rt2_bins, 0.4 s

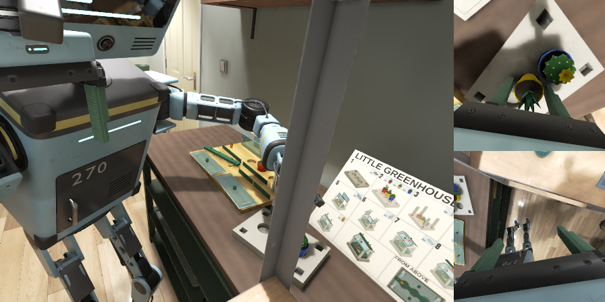R 367 -228 466, 0 0 -100, 0 -100 0, 110. L 552 239 49, 1 1 -100, 27 -96 0, 62. Base. Camera 657 -350 600, -43 79 -44, 86 50 7

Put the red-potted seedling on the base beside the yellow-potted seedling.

0 128 128 128 128 128 128 0 128 129 145 128 128 128 111 128 128 128
